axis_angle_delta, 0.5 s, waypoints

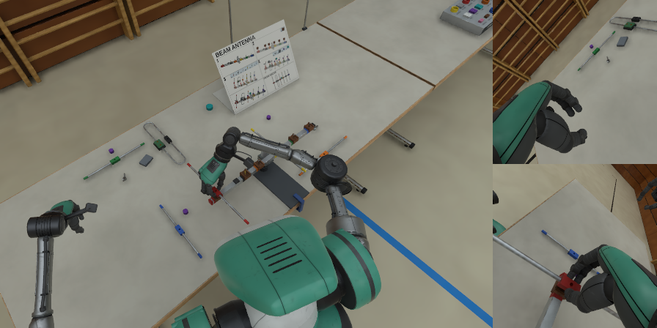R 554 -23 140, -1 0 -100, -27 96 0, 13, tips 15 33 124, 23 61 125, 6 61 125, -10 43 56, -22 42 51. L 575 410 238, 0 -1 -100, -100 -1 0, 28, tips 15 -25 124, 24 -68 126, 6 -69 125, -10 -41 66, -21 -39 60. Base. Camera -61 146 1157, 53 -25 -81, -45 -89 -2

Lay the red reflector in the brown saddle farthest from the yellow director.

right position: 0.0 -0.2 -1.0; gripper: 0.0; thumb: 0.1 1.8 -0.6; index: -0.1 -1.1 -0.4; middle: -0.1 -0.9 -0.4; ring: 0.0 0.0 0.0; little: 0.0 0.0 0.0
left position: 0.0 0.0 0.0; thumb: 0.0 0.1 0.0; index: 0.0 0.0 0.0; middle: 0.0 -0.1 0.0; ring: 0.0 0.0 0.0; little: 0.0 0.0 0.0
